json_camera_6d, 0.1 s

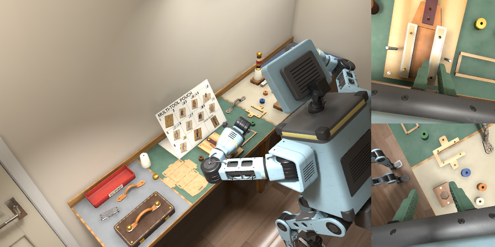R 563 -239 1908, -17 82 54, -49 -55 67, 60. L 264 121 1802, -13 54 83, 72 -53 45, 18. Base. Camera 2213, -11 -72 -68
{"right": {"position": [0.563, -0.239, 1.908], "rotation": [-0.853, 0.152, -0.499, -0.492, -0.551, 0.674], "gripper": 0.060}, "left": {"position": [0.264, 0.121, 1.802], "rotation": [-0.686, -0.655, 0.317, 0.716, -0.531, 0.453], "gripper": 0.018}, "base": [0.000, 0.000, 0.000]}

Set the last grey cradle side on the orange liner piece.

{"right": {"position": [0.563, -0.239, 1.908], "rotation": [-0.853, 0.151, -0.499, -0.492, -0.551, 0.674], "gripper": 0.060}, "left": {"position": [0.264, 0.122, 1.803], "rotation": [-0.686, -0.655, 0.317, 0.716, -0.531, 0.453], "gripper": 0.013}, "base": [0.000, 0.000, 0.000]}
